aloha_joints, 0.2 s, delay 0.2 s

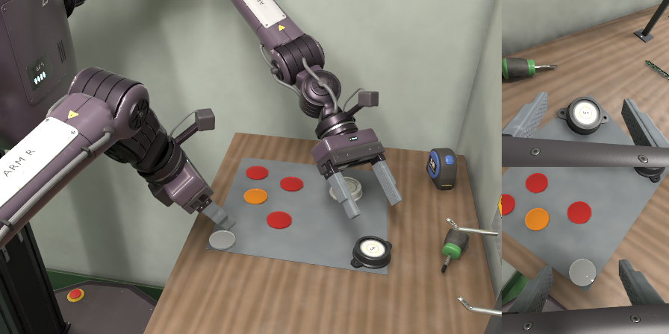R joints 59 60 -61 137 -72 -29 -60, 424 -113 888, 46 31 -83, 56 -83 0, 75. L joints 98 17 -126 75 -3 6 -64, 675 -77 887, 46 -69 -56, -75 -64 16, 85. Torso joints 649. Camera 567 -732 1413, -11 81 -58, 99 13 -2
[1.718, 0.302, -2.196, 1.317, -0.049, 0.096, -1.110, 0.77, 1.033, 1.044, -1.069, 2.383, -1.263, -0.507, -1.056, 0.68, 0.649]

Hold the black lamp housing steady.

[1.626, 0.313, -2.188, 1.317, 0.099, 0.060, -1.377, 0.77, 0.977, 1.011, -1.116, 2.335, -1.183, -0.586, -1.141, 0.68, 0.647]
